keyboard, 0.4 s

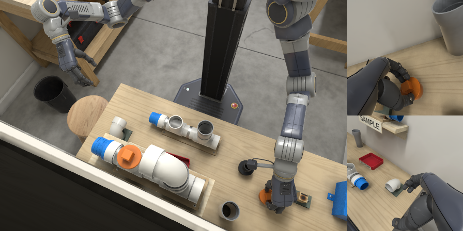R -350 653 474, 42 91 -3, -7 0 -100, 68, tips 15 5 124, 24 88 125, 6 88 125, -10 40 66, -22 39 59. L 283 837 53, 0 100 0, -7 0 100, 32, tips 15 -24 124, 24 -71 126, 6 -71 125, -10 -40 67, -21 -39 60. Base. Camera 884, -6 91 41, 100 6 0

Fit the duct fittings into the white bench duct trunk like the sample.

L> d1 f1 s1 x6 thumb 0 -5 0 index 0 6 0 middle 0 5 0
